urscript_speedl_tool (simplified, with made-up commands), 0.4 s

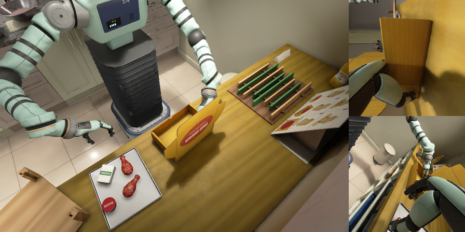R -288 592 324, 12 99 -6, 86 -7 50, 58, tips 13 4 104, 18 74 105, 3 75 105. L 126 678 427, 35 72 -60, 75 17 64, 8, tips 10 -31 103, 18 -50 104, 4 -51 106. Base. Camera 1445, -2 82 57, 100 3 0

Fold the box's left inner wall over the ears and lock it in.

right: speedl(in_tool([0.002, 0.000, -0.002, 0.00, 0.00, 0.00]), a=5)
right: rq_move(69)
right: set_thumb([0.000, 0.000, 0.000])
right: set_index([0.000, 0.000, 0.000])
right: set_middle([0.000, 0.000, 0.000])
left: speedl(in_tool([-0.001, 0.000, -0.005, 0.00, 0.00, 0.00]), a=5)
left: rq_move(137)
left: set_thumb([0.005, 0.040, 0.003])
left: set_index([0.000, -0.037, 0.003])
left: set_middle([0.000, -0.033, 0.000])
set_base([0.000, 0.000, 0.000])
